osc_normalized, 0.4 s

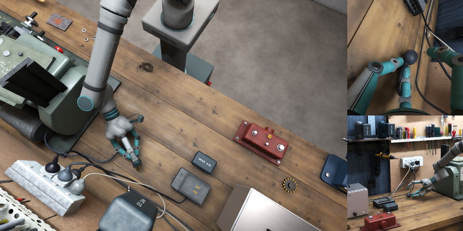R 220 -679 38, 71 -44 -55, -13 -85 50, 42, tips 0 -15 181, 56 32 179, -11 7 180. Camera 394 -645 867, -14 23 -96, 85 53 0

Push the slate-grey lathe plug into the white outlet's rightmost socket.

[0.000, 0.000, 0.000, 0.000, 0.000, 0.000, 0.64, 0.000, 0.000, 0.000, -0.060, -0.039, 0.026, 0.000, 0.000, 0.000]
